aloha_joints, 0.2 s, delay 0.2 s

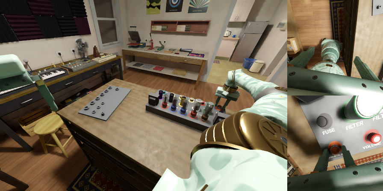R joints 116 109 -114 48 -121 99 172, 102 -799 87, 0 0 -100, 99 15 0, 35. L joints 135 11 -102 86 164 -110 107, 409 13 375, 0 0 -100, 0 -100 0, 110. Torso joints 370. Base. Head -47 35. Camera 110 -56 545, 56 -60 -57, -73 -68 0
[2.354, 0.183, -1.777, 1.500, 2.863, -1.914, 1.861, 1.00, 2.016, 1.905, -1.997, 0.842, -2.119, 1.720, 3.001, 0.32, 0.370, 0.000, 0.000, 0.000, -0.819, 0.617]

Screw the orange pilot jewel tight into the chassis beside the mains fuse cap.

[2.352, 0.184, -1.777, 1.503, 2.860, -1.912, 1.861, 1.00, 2.021, 1.912, -1.992, 0.853, -2.132, 1.722, 2.889, 0.32, 0.371, 0.000, 0.000, 0.000, -0.821, 0.618]
